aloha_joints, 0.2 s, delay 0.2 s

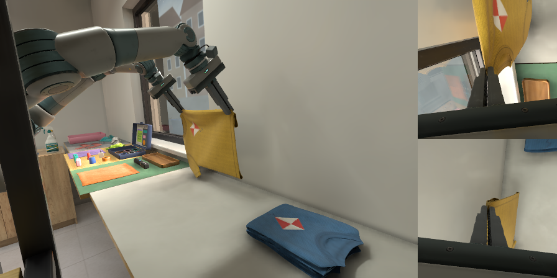R joints 119 44 -103 71 -84 68 -71, 825 -378 325, 59 10 -80, -79 -10 -60, 3. L joints 131 5 -119 76 -81 69 -16, 771 6 326, 60 11 -79, -79 -10 -61, 4. Torso joints 638. Base. Camera 478 -1025 353, 38 91 -17, 92 -39 -6
[2.280, 0.089, -2.073, 1.325, -1.419, 1.205, -0.275, 0.03, 2.074, 0.776, -1.797, 1.238, -1.466, 1.187, -1.235, 0.03, 0.638, 0.000, 0.000, 0.000]

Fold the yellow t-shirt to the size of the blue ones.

[2.310, 0.097, -2.094, 1.448, -1.420, 1.181, -0.171, 0.01, 2.084, 0.853, -1.809, 1.377, -1.492, 1.190, -1.170, 0.02, 0.638, 0.000, 0.000, 0.000]
